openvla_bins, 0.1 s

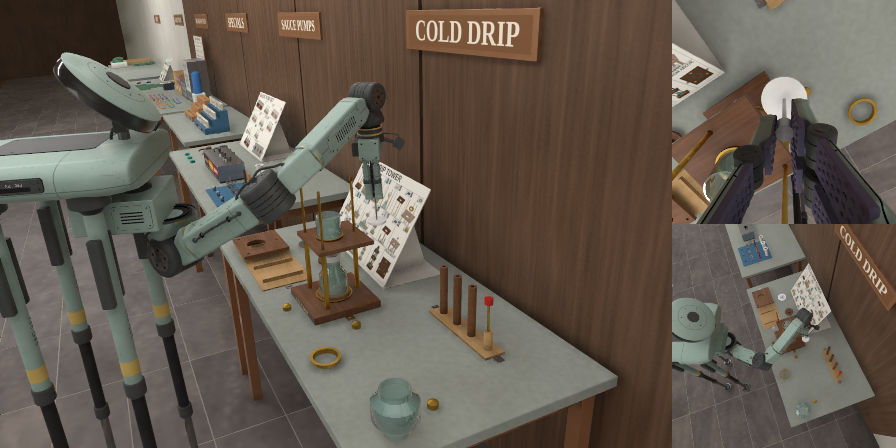R 100 -85 1447, 10 92 39, -18 40 -90, 11. Base. Camera 854, -7 -92 -38

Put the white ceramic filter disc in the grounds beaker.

128 128 128 128 128 128 13 111 137 131
